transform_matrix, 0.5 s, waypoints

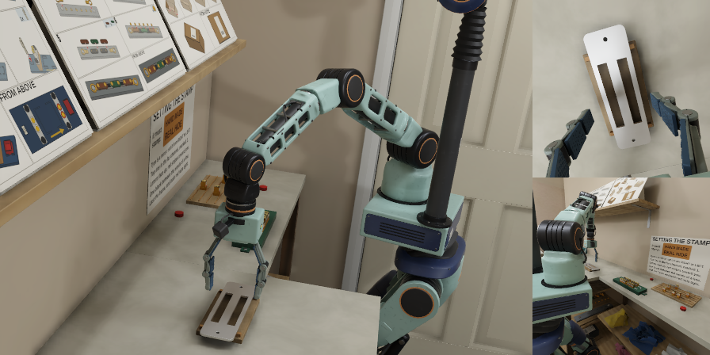R 257 595 897, 0 -1 -100, 98 21 0, 96. Base. Camera -293 1864 1665, 34 -87 -35, -91 -40 10
matrix: -0.212 0.977 -0.003 0.257 0.977 0.212 -0.010 0.595 -0.010 -0.005 -1.000 0.897; gripper: 0.096
base: 0.000 0.000 0.000

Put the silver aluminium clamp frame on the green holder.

matrix: -0.213 0.977 0.000 0.256 0.977 0.213 0.001 0.600 0.001 0.000 -1.000 0.891
